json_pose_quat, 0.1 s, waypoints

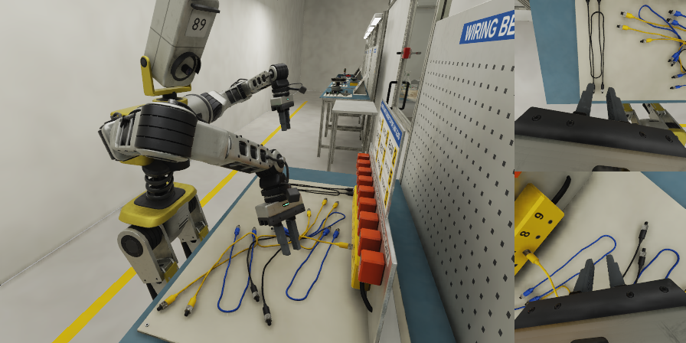R 464 -198 100, 35 -24 -90, -58 -82 -1, 24. L 331 339 262, 19 -4 -98, -21 -98 0, 24. Base. Camera 553 -764 530, -27 88 -38, 95 30 0
{"right": {"position": [0.464, -0.198, 0.100], "rotation": [0.062, 0.929, -0.297, 0.210], "gripper": 0.024}, "left": {"position": [0.331, 0.339, 0.262], "rotation": [0.011, 0.989, -0.108, 0.096], "gripper": 0.024}, "base": [0.000, 0.000, 0.000]}

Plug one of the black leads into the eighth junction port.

{"right": {"position": [0.419, -0.241, 0.099], "rotation": [0.092, 0.883, -0.415, 0.198]}, "left": {"position": [0.331, 0.340, 0.261], "rotation": [0.011, 0.990, -0.105, 0.098]}}
